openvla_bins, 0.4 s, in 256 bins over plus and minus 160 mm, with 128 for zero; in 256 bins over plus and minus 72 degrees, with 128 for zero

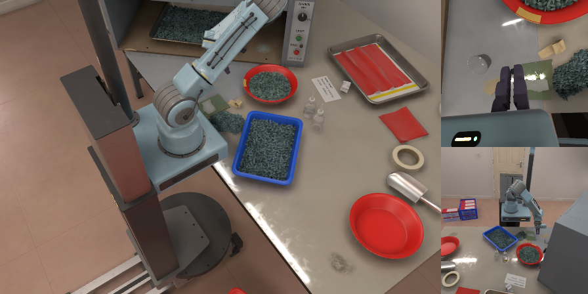R 27 -316 1605, 25 38 89, 51 72 -46, 6. Base. Camera 1228, -3 -60 -80

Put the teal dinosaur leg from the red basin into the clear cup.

86 109 181 128 117 112 13 128 128 128
